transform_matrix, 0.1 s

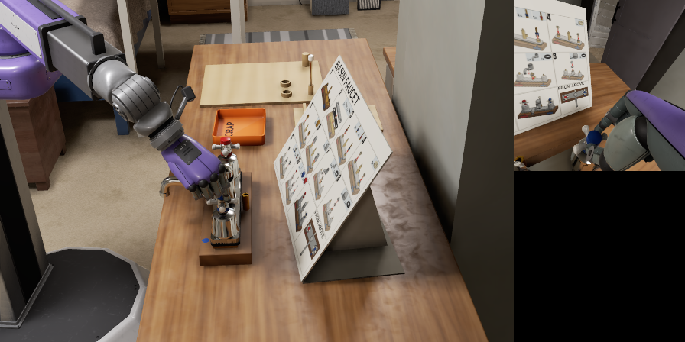R 626 -471 140, 22 27 -94, 74 -67 -2, 1, tips 16 32 122, 16 65 122, 7 32 70, -8 28 64, -17 31 56. Camera 832 -1480 824, -11 84 -53, 99 11 -4
matrix: 0.639 0.737 0.220 0.626 0.685 -0.675 0.275 -0.471 0.351 -0.025 -0.936 0.140; gripper: 0.001; thumb: 0.016 0.032 0.122; index: 0.016 0.065 0.122; middle: 0.007 0.032 0.070; ring: -0.008 0.028 0.064; little: -0.017 0.031 0.056

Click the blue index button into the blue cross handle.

matrix: 0.635 0.741 0.218 0.627 0.688 -0.671 0.276 -0.472 0.351 -0.026 -0.936 0.143; gripper: 0.002; thumb: 0.016 0.031 0.122; index: 0.016 0.064 0.122
